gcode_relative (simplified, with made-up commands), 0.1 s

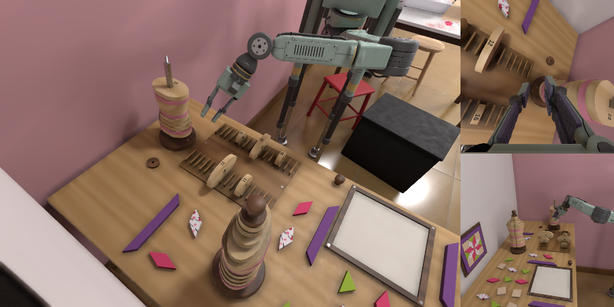R 771 -275 173, 45 -39 -81, 17 -85 50, 28. Base. Camera 1310 16 695, -61 -24 -76, -43 90 6

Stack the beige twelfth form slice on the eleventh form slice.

G91 G1 X14.1 Y14.0 Z-7.8 A4.3 B3.1 C-3.6 S27.5
